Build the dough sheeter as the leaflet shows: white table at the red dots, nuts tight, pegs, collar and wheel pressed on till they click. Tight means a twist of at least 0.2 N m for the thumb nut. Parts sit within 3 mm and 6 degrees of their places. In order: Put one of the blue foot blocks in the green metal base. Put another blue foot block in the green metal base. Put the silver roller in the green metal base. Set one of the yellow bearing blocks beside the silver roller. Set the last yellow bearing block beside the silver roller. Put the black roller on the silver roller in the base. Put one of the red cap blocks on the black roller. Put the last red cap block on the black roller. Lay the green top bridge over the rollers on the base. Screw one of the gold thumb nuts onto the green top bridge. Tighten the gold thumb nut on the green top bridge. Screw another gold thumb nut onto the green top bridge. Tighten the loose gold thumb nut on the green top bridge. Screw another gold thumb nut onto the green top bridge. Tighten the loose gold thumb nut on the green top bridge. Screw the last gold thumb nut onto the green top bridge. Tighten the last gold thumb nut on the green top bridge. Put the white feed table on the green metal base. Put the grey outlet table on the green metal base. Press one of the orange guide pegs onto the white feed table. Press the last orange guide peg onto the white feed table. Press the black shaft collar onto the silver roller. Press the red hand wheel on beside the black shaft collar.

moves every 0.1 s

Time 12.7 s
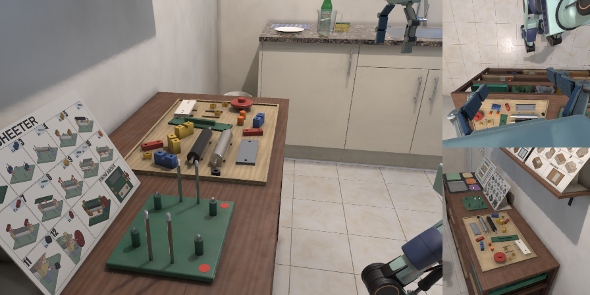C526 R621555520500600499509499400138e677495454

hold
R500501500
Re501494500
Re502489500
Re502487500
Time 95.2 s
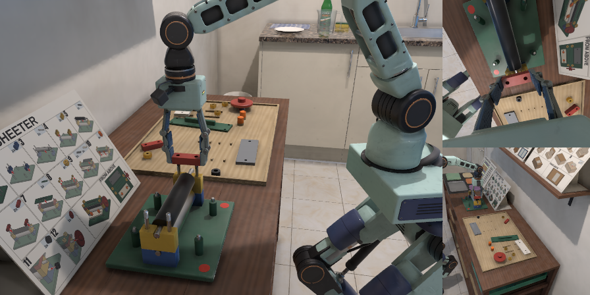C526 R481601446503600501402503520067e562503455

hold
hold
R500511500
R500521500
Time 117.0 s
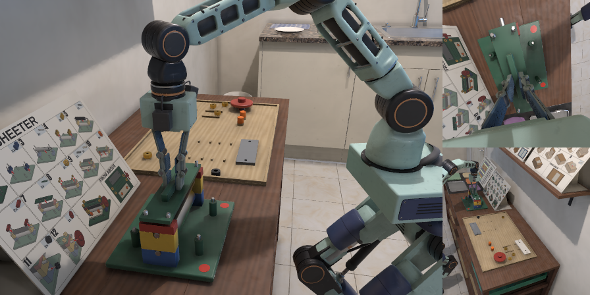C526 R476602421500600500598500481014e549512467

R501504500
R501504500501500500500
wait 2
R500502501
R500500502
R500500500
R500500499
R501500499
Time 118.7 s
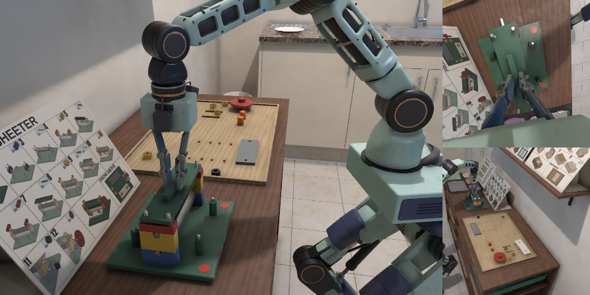C526 R477602421500600501598501481013e549512467

R500503500
hold
hold
hold
R500502500499500501514
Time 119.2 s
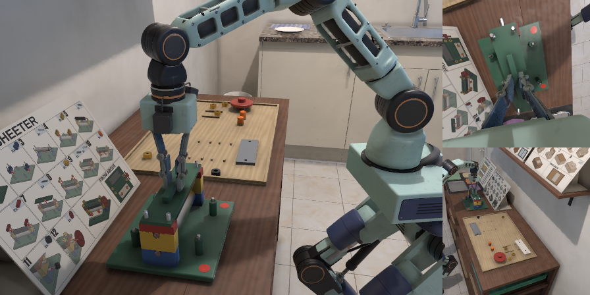C526 R477602421500600502598500481013e548513466

hold
hold
hold
hold
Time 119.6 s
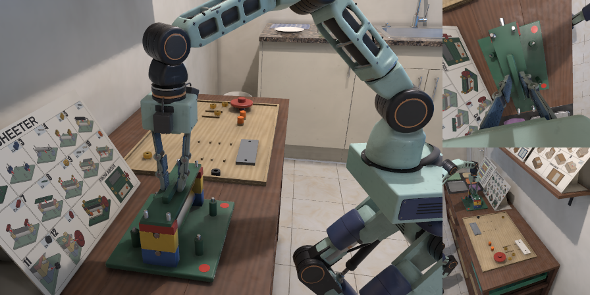C526 R476602421499600501598501481027e549512467

hold
hold
hold
R501486502
R501473507
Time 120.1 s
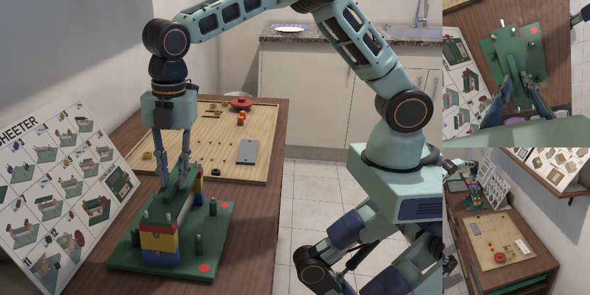C526 R477599421499600501598501481028e550512467

R503472523
R504482540
R505494550
R505504553
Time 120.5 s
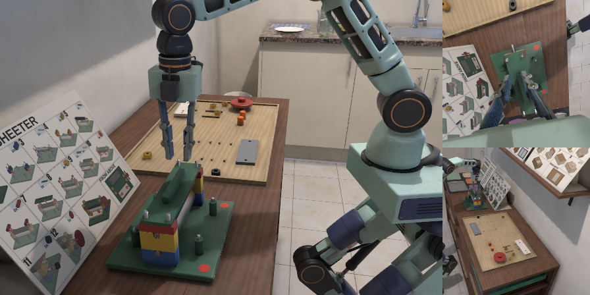C526 R478593439499600501598501481028e556506473

R506509554500500499500
R506509553
R506510553e511498522
R505510553
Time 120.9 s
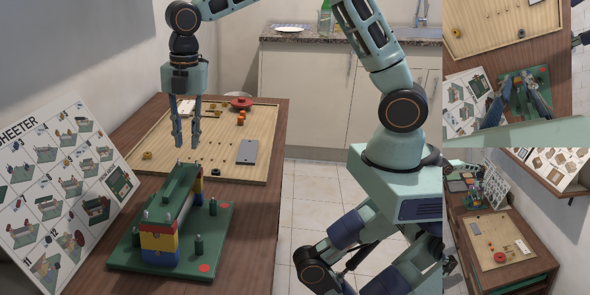C526 R481597462499600500598501481028e562504483

R505510552
R506510552500501500516
R506510554
R505510554
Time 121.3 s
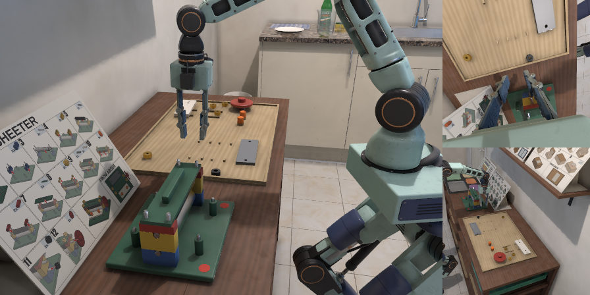C526 R483601485499600499598501480044e566504491

R505510552
R506510553501500499500
R506510553
R505510553
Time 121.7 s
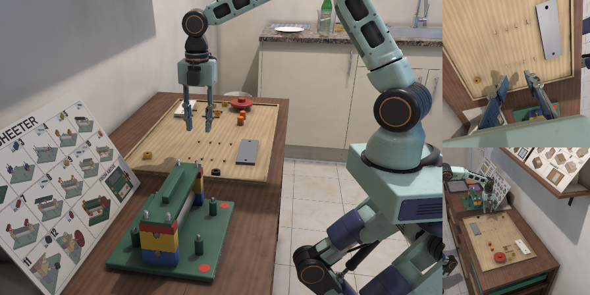C526 R485606507500600500598500480044e567506499

R505510554
R506510553e502511525
R506510552e501513525
R505510552
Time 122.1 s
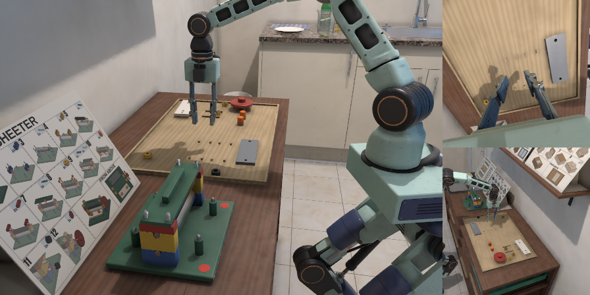C526 R487610531500600500598500480044e568511509

R505510550
R505511548
R504512537
R502512523
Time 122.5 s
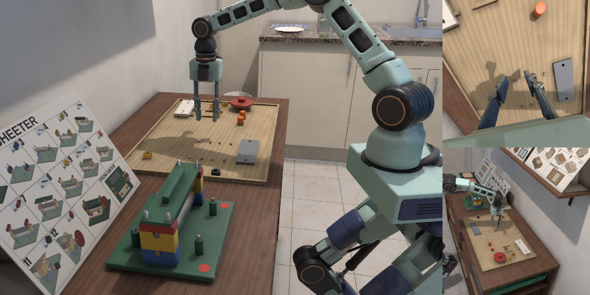C526 R489615548500600499598500480044e567518518

R501507510
hold
R500500500500500500500
hold
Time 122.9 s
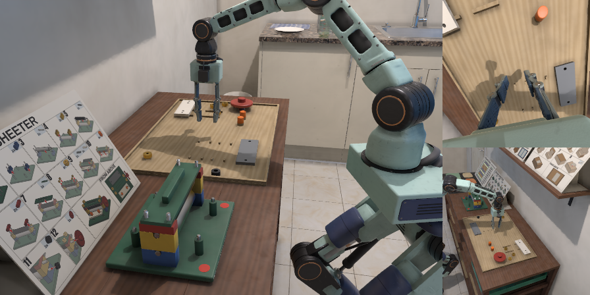C526 R489616550500600499598500480044e566519519

hold
hold
B499498500
B497493500
B496486500
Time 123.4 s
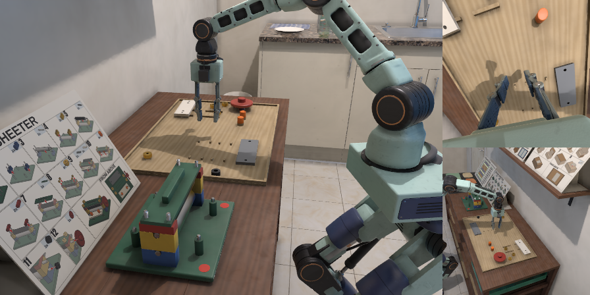C526 R489616552500600500598500480044e567519520

B495481500
B494477500
B493473500
B492469501
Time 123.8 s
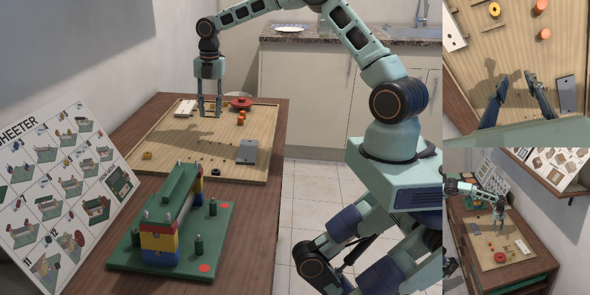C526 R491616563500600500598500480044e568519530

B491466501
B490465500
B490463500
B490463500
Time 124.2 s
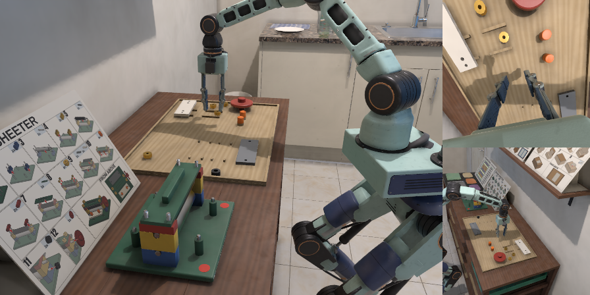C526 R493616578500600499598500480044e571519546

B491465500
B491466500
B492469501
B492472501
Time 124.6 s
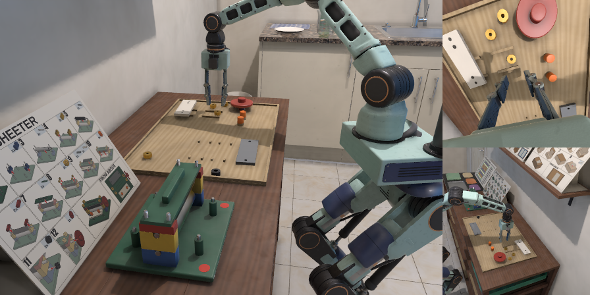C526 R496616593500600499598500481044e573519561

B493476500
B495481500
B497486500
B498491500
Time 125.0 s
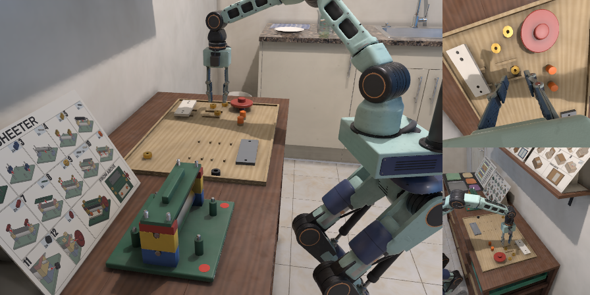C526 R497616600500600499598500481044e574519570

hold
hold
hold
R500510501
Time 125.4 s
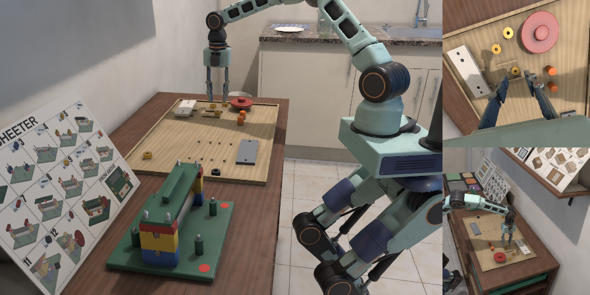C526 R497616601500600500598500481044e575519570

R499521502501501500500
R499527501
R499524500
R500519501
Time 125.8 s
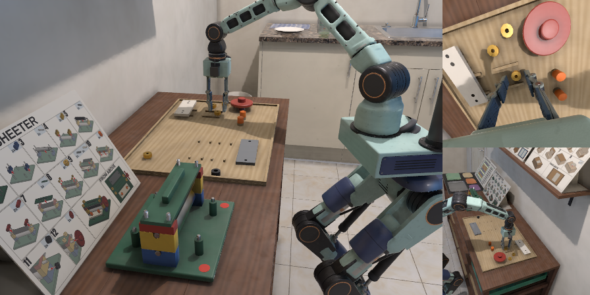C526 R497627602500600500598500480044e572522572

R500515501
R500507500
R500502499
hold
R500500500500500500468
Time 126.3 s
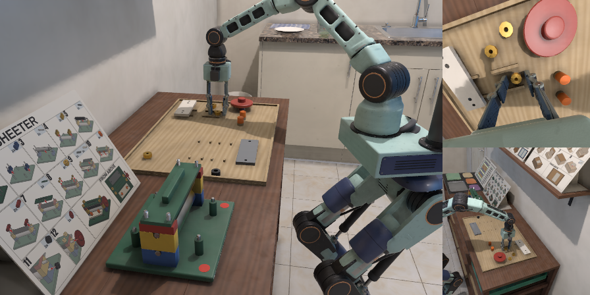C526 R497630602500600500598500480044e571524573

hold
hold
hold
hold
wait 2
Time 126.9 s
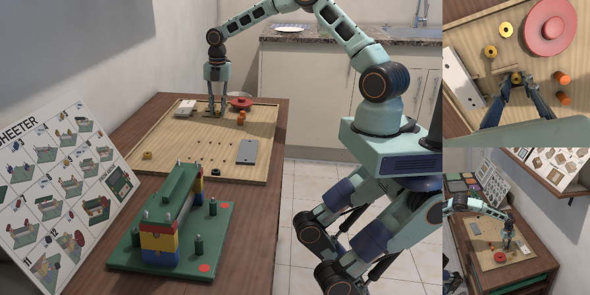C526 R497630602500600500598500480025e571524573

hold
hold
hold
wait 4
R500500501
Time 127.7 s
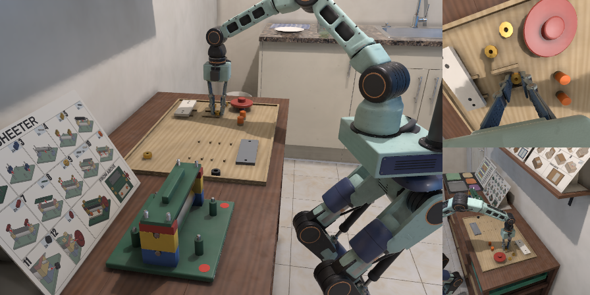C526 R497630602500600500598500480024e571524573

hold
hold
hold
R499487495500498500500
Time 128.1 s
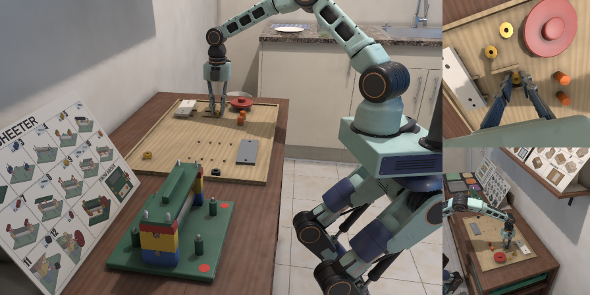C526 R497630602500600500598500480024e571524573

R498475487500496500500
R496473471500490500500
R493480456500485500500
R492485448500482500500
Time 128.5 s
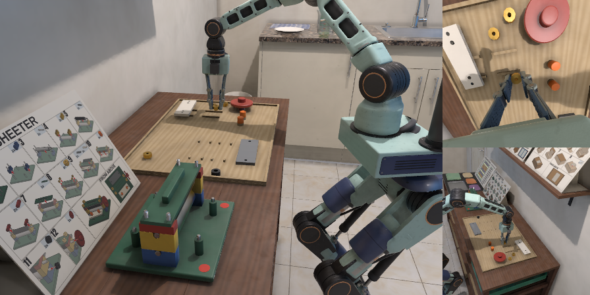C526 R495621593500600500600500490024e574517567

R492488447500482499500
R492489446500482499500
R492489447499482500500
R493488447499481500500
